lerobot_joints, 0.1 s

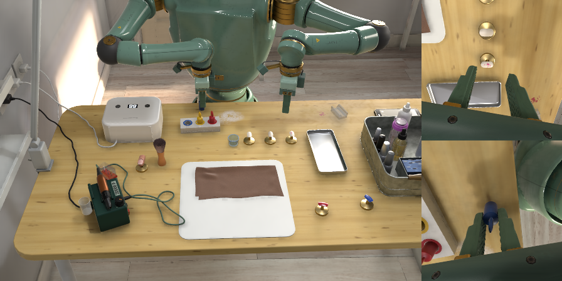R joints 93 13 -98 126 -140 107 -26, 322 -9 784, 0 0 -100, -96 -29 0, 18. L joints 97 70 -76 129 133 -120 12, 419 295 894, -1 0 -100, -100 -4 1, 42. Torso joints 200. Base. Camera 1595 374 1753, -73 -20 -66, -25 97 -2
{"right_j1.pos": 93.2, "right_j2.pos": 12.8, "right_j3.pos": -98.4, "right_j4.pos": 126.2, "right_j5.pos": -139.6, "right_j6.pos": 106.5, "right_j7.pos": -26.2, "right_grip.pos": 17, "left_j1.pos": 97.4, "left_j2.pos": 69.6, "left_j3.pos": -76.3, "left_j4.pos": 128.5, "left_j5.pos": 133.4, "left_j6.pos": -119.7, "left_j7.pos": 11.7, "left_grip.pos": 38, "t1.pos": 200.4, "forward.pos": 0.0, "left.pos": 0.0, "turn_left.pos": 0.0}

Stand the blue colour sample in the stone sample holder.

{"right_j1.pos": 94.5, "right_j2.pos": 12.7, "right_j3.pos": -97.0, "right_j4.pos": 126.8, "right_j5.pos": -138.1, "right_j6.pos": 107.5, "right_j7.pos": -26.3, "right_grip.pos": 0, "left_j1.pos": 97.4, "left_j2.pos": 69.6, "left_j3.pos": -76.2, "left_j4.pos": 128.5, "left_j5.pos": 133.4, "left_j6.pos": -119.7, "left_j7.pos": 11.7, "left_grip.pos": 38, "t1.pos": 200.4, "forward.pos": -0.3, "left.pos": 0.0, "turn_left.pos": 0.0}
